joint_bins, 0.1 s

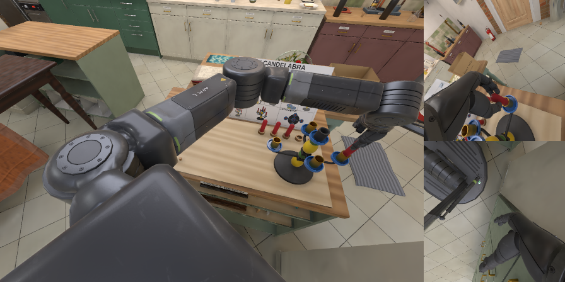R joints -32 12 1 118 0 -108 0, 38 -297 734, -86 -17 -48, 50 -9 -86, 96, tips 15 -12 123, 24 105 124, 6 106 125, -10 40 66, -21 39 60. L joints 87 5 -86 74 55 -71 58, 568 -82 1050, 0 -1 -100, -97 26 -1, 18, tips 15 -30 124, 24 -63 126, 6 -64 126, -10 -43 56, -22 -42 51. Torso joints 368. Base. Head 44 53. Camera 45 50 1452, 43 42 -80, 69 -72 0

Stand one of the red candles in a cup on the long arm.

128 128 128 128 128 128 128 255 128 128 128 128 128 128 128 128 128 128 128 128 128 128 128 130 129 131 127 130 127 126 75 128 130 128 128 126 128 128 126 128 128 129 129 128 128 128 128 128 128 128 128 128
